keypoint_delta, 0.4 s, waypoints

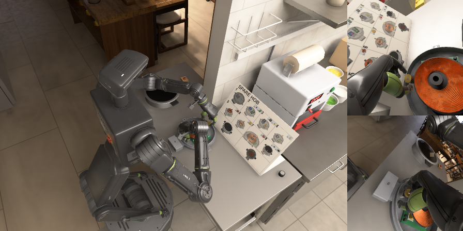R 83 1149 816, 1 100 1, -51 0 86, 21, tips 15 21 124, 15 70 125, 6 43 74, -10 40 66, -22 39 60. L 226 1142 921, 0 100 0, -88 0 48, 22, tips 15 -21 124, 15 -72 125, 7 -44 74, -10 -41 66, -21 -39 59. Base. Camera 1205, 2 76 65, 100 -2 0

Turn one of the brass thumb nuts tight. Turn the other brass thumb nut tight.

R515500503502499497497499504t500499500i500501500m500500500r500500499l500500500 L500500499504499498496499502t500500500i500500500m500500500r500500500l500500500 B500500500
